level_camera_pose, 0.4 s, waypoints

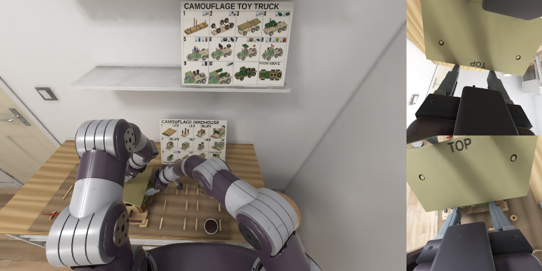R -262 721 396, -72 70 1, 2 1 100, 64. L -353 622 403, -65 76 3, -3 1 -100, 64. Base. Camera 867, 0 69 73, 100 0 0
R435680349428570501502501600064 L412656351435576503497501400064 B500500500

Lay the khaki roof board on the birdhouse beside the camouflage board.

R433679350427568502503500600064 L412657350436577503497501400064
